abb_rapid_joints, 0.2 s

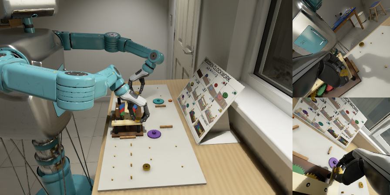R joints 96 34 -104 117 47 -86 105, 488 -133 93, 0 0 -100, 96 -28 0, 19, tips 16 29 124, 25 62 126, 6 63 125. L joints 94 13 -101 51 121 -106 -136, 486 136 93, -1 -1 -100, 100 7 -1, 19, tips 16 -29 124, 25 -63 126, 7 -63 124. Torso joints 322. Base. Camera 480 -863 564, 5 89 -45, 100 -6 -1
T_ROB_R: MoveAbsJ [96.0,34.0,-103.8,117.2,46.6,-86.1,105.4], vmax, fine, tool0;
T_ROB_R: g_MoveTo 18.8;
T_ROB_R: Set_thumb [16.2,28.8,124.3];
T_ROB_R: Set_index [24.9,62.3,125.7];
T_ROB_R: Set_middle [6.1,63.0,124.9];
T_ROB_L: MoveAbsJ [93.6,12.5,-101.5,51.4,121.1,-106.1,-136.5], vmax, fine, tool0;
T_ROB_L: g_MoveTo 19.3;
T_ROB_L: Set_thumb [15.6,-28.9,124.0];
T_ROB_L: Set_index [24.5,-63.3,125.8];
T_ROB_L: Set_middle [6.6,-63.2,123.9];
Set_torso [321.6];
Set_base [0.0,0.0,0.0];

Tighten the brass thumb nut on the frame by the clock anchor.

T_ROB_R: MoveAbsJ [95.7,29.2,-102.8,113.7,50.5,-94.9,116.7], vmax, fine, tool0;
T_ROB_R: g_MoveTo 4.2;
T_ROB_R: Set_thumb [19.1,44.2,120.0];
T_ROB_R: Set_index [22.5,51.9,122.3];
T_ROB_R: Set_middle [6.0,58.3,123.0];
T_ROB_L: MoveAbsJ [95.1,9.5,-104.3,51.3,117.8,-109.2,-147.0], vmax, fine, tool0;
T_ROB_L: g_MoveTo 4.5;
T_ROB_L: Set_thumb [17.2,-44.7,119.2];
T_ROB_L: Set_index [23.0,-54.0,123.2];
T_ROB_L: Set_middle [6.5,-60.1,122.9];
Set_base [0.0,0.1,0.0];
